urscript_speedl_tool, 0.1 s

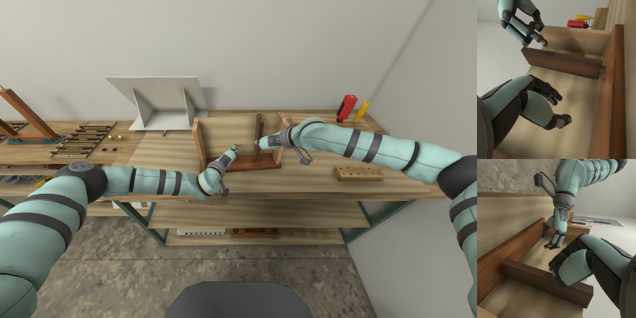R 88 407 454, -10 70 70, -99 -2 -13, 0, tips 20 39 68, 14 45 106, 5 36 64. L -32 480 480, 1 57 82, -62 65 -44, 30, tips 13 -18 104, 18 -60 106, 4 -60 106. Base. Head 0 42. Camera 579, 0 73 69, 100 0 0

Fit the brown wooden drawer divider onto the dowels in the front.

speedl(in_tool([-0.041, 0.002, -0.009, -0.02, 0.25, 0.21]), a=5) # right
rq_move(255) # right
set_thumb([0.000, 0.000, 0.000]) # right
set_index([0.000, 0.000, 0.000]) # right
set_middle([0.000, 0.000, 0.000]) # right
speedl(in_tool([0.000, 0.000, 0.000, 0.00, 0.00, 0.00]), a=5) # left
rq_move(162) # left
set_thumb([0.000, 0.000, 0.000]) # left
set_index([0.000, 0.000, 0.000]) # left
set_middle([0.000, 0.000, 0.000]) # left
set_base([0.000, 0.000, 0.00])
set_head([0.00, 0.00])
